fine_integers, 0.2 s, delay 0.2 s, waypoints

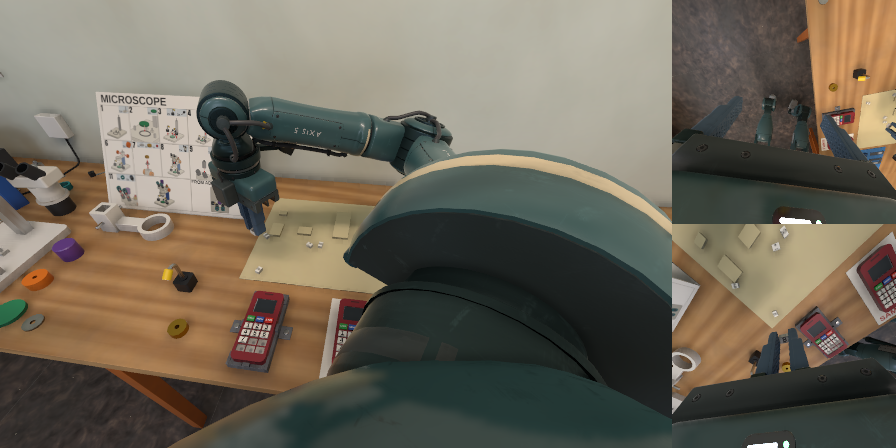R 402 -300 937, 1 -1 -100, -99 10 -1, 13. L 471 96 1120, 0 0 -100, 0 -100 0, 110. Base. Head -57 43. Camera 75 -69 1286, 40 -61 -68, -84 -55 0
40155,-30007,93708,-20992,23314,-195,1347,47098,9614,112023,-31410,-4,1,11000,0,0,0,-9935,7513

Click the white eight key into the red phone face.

33530,-20386,92666,-25463,18347,-37,895,47098,9634,111942,-31411,-11,-5,11000,14,-37,7,-9920,7500
